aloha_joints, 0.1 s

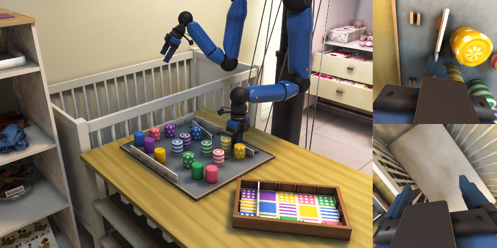R joints 29 -1 143 0 -111 -18, 405 -395 1050, 46 -25 -85, -23 -96 16, 94. L joints 3 -15 113 0 -98 102, 343 228 797, 0 0 -100, 97 25 0, 3. Torso joints 711. Base. Camera 1108 1369 1555, -38 -82 -43, -90 43 -3
[0.047, -0.259, 1.964, 0.000, -1.705, 1.773, 0.03, 0.506, -0.015, 2.500, 0.002, -1.938, -0.310, 1.00, 0.711, 0.000, 0.000, 0.000]

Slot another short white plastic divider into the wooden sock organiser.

[0.047, -0.257, 2.011, 0.000, -1.754, 1.773, 0.00, 0.506, -0.015, 2.500, 0.003, -1.938, -0.310, 1.00, 0.711, 0.000, 0.000, 0.000]
